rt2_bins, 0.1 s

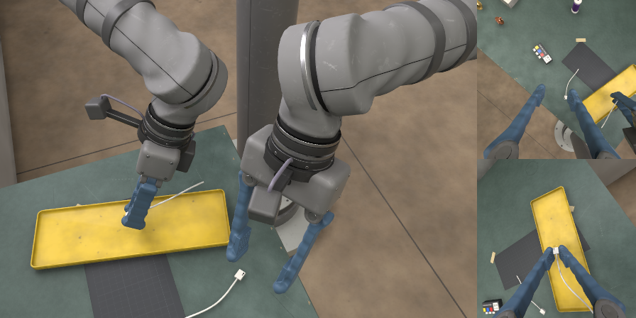R 656 -42 900, 32 -29 -90, -93 -29 -24, 10. L 725 167 1000, 32 -12 -94, -34 -94 1, 50. Camera 964 209 1505, -59 -17 -79, -28 96 0

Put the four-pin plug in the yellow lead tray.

0 128 128 125 128 128 128 255 128 128 128 128 128 128 152
